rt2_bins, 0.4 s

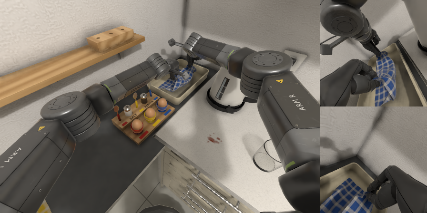R 753 -327 97, 20 -8 -98, 80 -56 21, 0, tips 15 32 124, 23 45 124, 7 45 124, -10 43 56, -22 42 51. L 650 -198 95, 30 -15 -94, -75 57 -33, 0, tips 20 -45 125, 24 -58 125, 7 -45 124, -10 -43 56, -22 -42 51. Base. Head -11 46. Camera 82 -18 519, 67 -14 -73, -20 -98 0

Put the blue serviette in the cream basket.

0 117 119 117 124 141 118 255 128 128 128 128 128 128 128 128 128 128 128 128 128 128 128 117 119 118 125 136 122 254 128 128 128 128 128 128 128 128 128 128 128 128 128 128 128 128 128 128 128 128
